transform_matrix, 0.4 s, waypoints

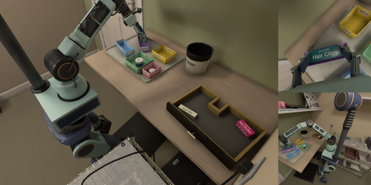R 650 211 85, 41 -29 -87, -58 -82 0, 110. Base. Camera -81 -650 712, 41 54 -73, 75 -65 -7
matrix: 0.707 -0.576 0.411 0.650 -0.499 -0.818 -0.287 0.211 0.501 -0.003 -0.865 0.085; gripper: 0.110
base: 0.000 0.000 0.000

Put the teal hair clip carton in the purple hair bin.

matrix: 0.707 -0.580 0.405 0.650 -0.502 -0.815 -0.291 0.210 0.498 0.002 -0.867 0.069; gripper: 0.107
